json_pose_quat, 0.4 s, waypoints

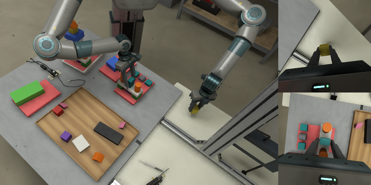R 419 -72 111, 22 17 -96, 64 -77 0, 53. L 632 272 66, 1 0 -100, 5 100 0, 38. Base. Camera 1087 -263 1015, -53 21 -82, 21 97 11
{"right": {"position": [0.419, -0.072, 0.111], "rotation": [0.046, -0.931, -0.336, -0.132], "gripper": 0.053}, "left": {"position": [0.632, 0.272, 0.066], "rotation": [0.003, 0.025, 1.000, 0.002], "gripper": 0.038}, "base": [0.000, 0.000, 0.000]}

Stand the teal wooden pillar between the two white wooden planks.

{"right": {"position": [0.420, -0.071, 0.123]}, "left": {"rotation": [0.003, 0.025, 1.000, 0.003], "gripper": 0.000}}
